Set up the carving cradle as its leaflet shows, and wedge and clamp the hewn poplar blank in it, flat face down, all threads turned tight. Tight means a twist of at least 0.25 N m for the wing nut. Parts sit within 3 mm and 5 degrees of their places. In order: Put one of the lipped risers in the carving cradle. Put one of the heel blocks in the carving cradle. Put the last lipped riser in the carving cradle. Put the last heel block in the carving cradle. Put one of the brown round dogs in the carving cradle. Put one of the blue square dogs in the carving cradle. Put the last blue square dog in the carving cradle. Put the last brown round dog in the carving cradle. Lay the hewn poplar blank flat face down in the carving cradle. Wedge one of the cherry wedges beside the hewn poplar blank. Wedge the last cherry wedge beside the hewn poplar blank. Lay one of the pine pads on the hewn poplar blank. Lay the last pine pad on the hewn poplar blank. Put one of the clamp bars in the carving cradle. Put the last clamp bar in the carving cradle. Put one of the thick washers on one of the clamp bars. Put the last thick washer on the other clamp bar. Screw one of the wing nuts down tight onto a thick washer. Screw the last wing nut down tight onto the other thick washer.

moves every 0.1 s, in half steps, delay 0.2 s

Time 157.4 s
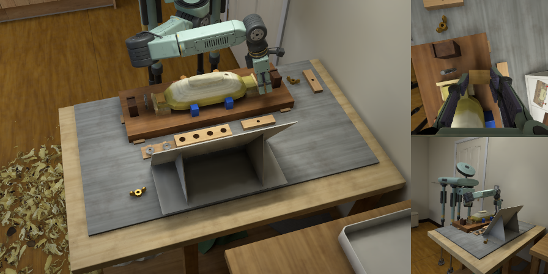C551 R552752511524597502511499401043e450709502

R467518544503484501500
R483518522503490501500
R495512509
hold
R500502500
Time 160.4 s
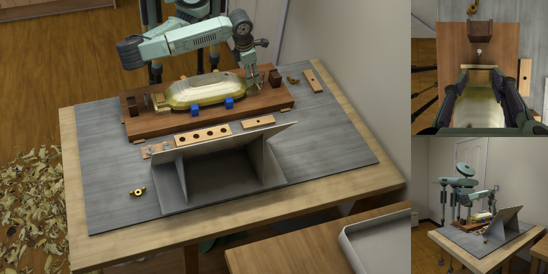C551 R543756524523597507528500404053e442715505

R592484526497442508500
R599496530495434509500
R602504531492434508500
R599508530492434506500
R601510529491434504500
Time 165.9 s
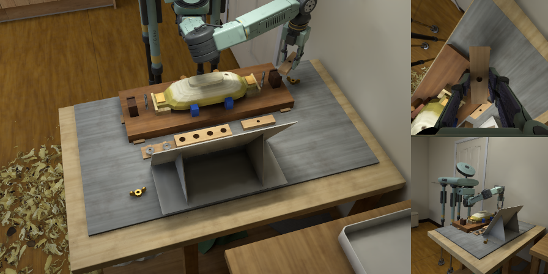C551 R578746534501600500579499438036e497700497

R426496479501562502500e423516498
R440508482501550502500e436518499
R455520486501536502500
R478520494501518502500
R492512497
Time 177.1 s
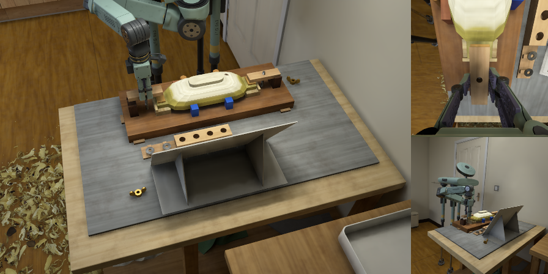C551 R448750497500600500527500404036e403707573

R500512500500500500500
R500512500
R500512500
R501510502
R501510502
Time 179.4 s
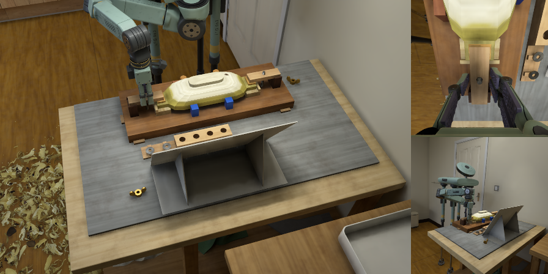C551 R448755497500600500527500404044e402710573

R504452468500532500506
R506470452500546500500
R507494440500558500500e514486446
R508512438500564500500e511502439
R508522436500566500500
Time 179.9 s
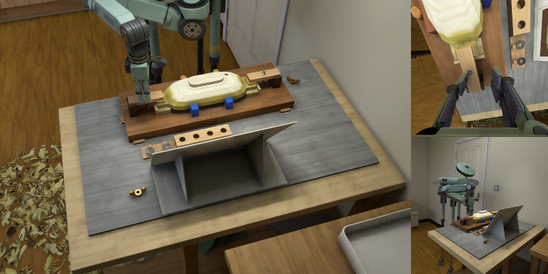C551 R449745489500600500500500400050e405702568

R508526436498566501500
R509528435498566501500e513510443
R509528433498566501500e511522439
R508530436498566501500
R508530436498566501500
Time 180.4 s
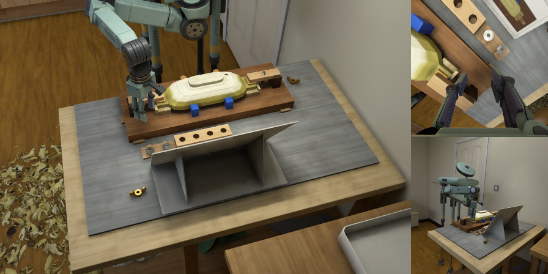C551 R451751473500600501444501417050e409701553

R508534436498566501500
R508544438498562501500
R506554448498554501500
R505558465498536501500
R503550481498520501500
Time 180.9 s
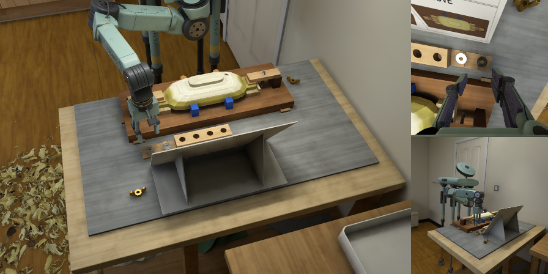C551 R453760456500600501408500460050e414703539

R501532493
R499514498
R498504501500500500500
hold
R500500500
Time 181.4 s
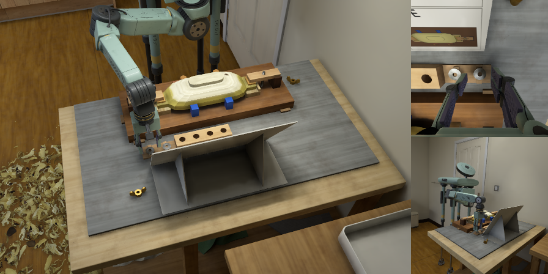C551 R453769453500600500404500473050e416707534

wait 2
R500510500
R498520501497500499500
R498526501
R500524500
hold
R500506500
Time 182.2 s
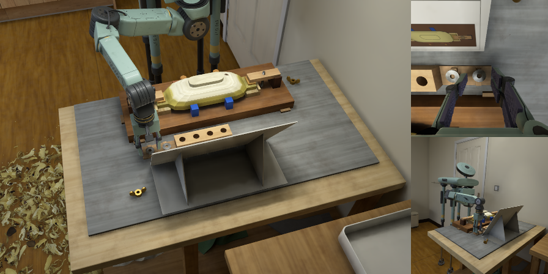C551 R453772453500600500404500473050e415708535

hold
R500500500500500500474
hold
R500500500
hold
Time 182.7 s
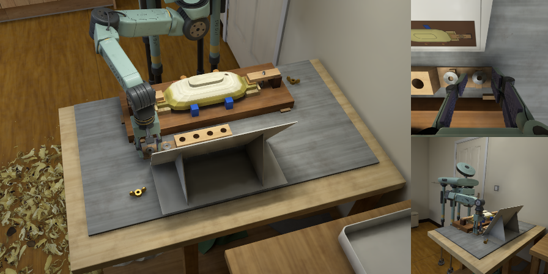C551 R453774453500600499404500473050e414709535

hold
hold
hold
R500500500500500500495
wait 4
R499482507
R498462516
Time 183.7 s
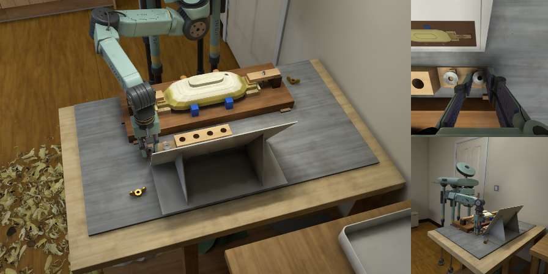C551 R453774453500600499404500473028e414709535

R496444543
R492436569502500499500e473494555
R487434588e467498570
R487436597e472486582
R487436603e480472591
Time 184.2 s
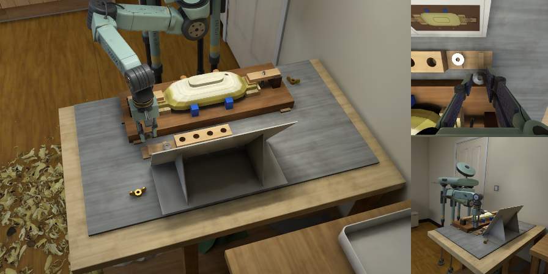C551 R452762463500600499404500473028e412705542

R489440602e486474591
R489448598e490480585
R489456592e492488579
R491482567
R493506546503500501500
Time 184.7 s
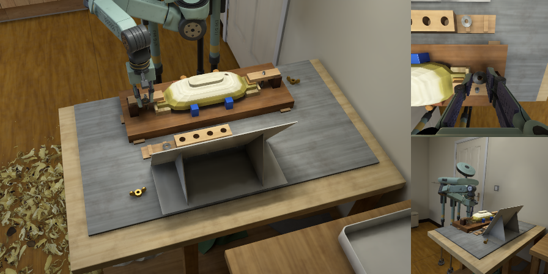C551 R449747489500600499404500473028e406701566

R499514522
R499510507
hold
R500502500
hold
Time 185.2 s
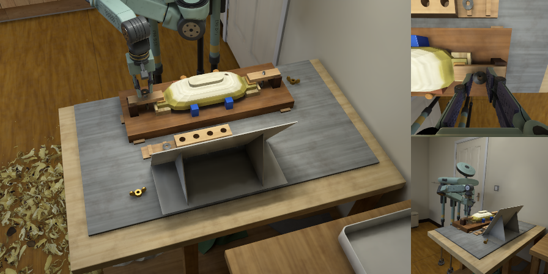C551 R448748497500600500404500473028e405701575

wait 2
R500504500
R500506500499500498500
R500510500
R500510500
R500510500
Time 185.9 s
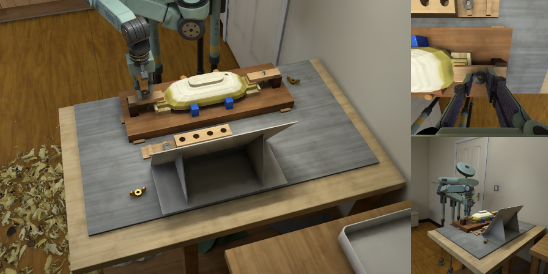C551 R448749497500600500404500473028e405702575

R500510500
R500510500
R500510500
R500510500
R500510500
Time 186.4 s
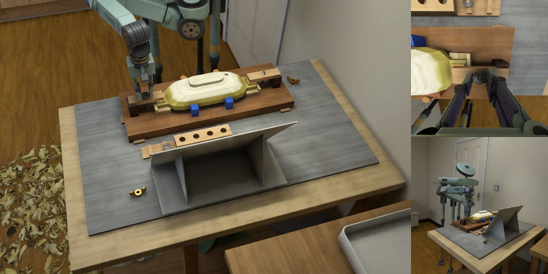C551 R448751497500600500404500473028e404703575

hold
R500504500
hold
hold
R500500500
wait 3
R500500500500500500510
hold
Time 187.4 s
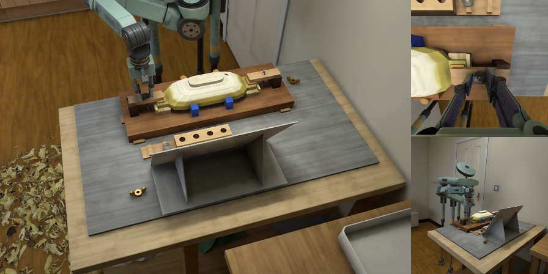C551 R448753497500600500404500473028e404704575

hold
hold
R500494500
R501480497
R507470486
